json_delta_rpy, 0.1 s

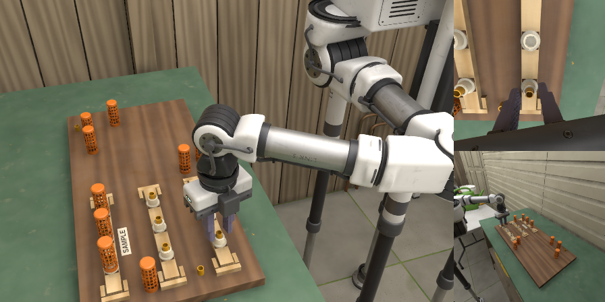R 550 201 71, 0 0 -100, -97 -25 0, 27. Base. Camera 708 753 702, -24 -75 -62, -95 30 0

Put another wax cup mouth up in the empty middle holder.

{"arm": {"position": {"x": 1.2, "y": 0.6, "z": 8.5}, "rotation": {"roll": 0.2, "pitch": -0.2, "yaw": 0.5}}}
